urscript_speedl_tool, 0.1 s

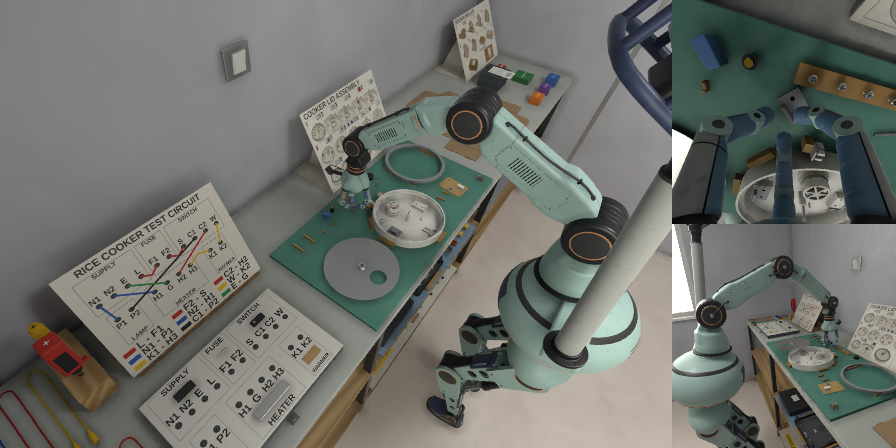R 90 921 926, 0 100 0, 80 0 61, 25, tips 0 -20 147, 18 10 147, -18 11 147. Base. Camera 967, 3 74 67, 100 -4 0

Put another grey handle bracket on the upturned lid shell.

speedl(in_tool([-0.001, -0.001, 0.050, 0.00, 0.00, 0.00]), a=5)
rq_move(211)
set_thumb([0.000, 0.000, 0.000])
set_index([0.000, 0.000, 0.000])
set_middle([0.000, 0.000, 0.000])
set_base([0.000, 0.000, 0.00])
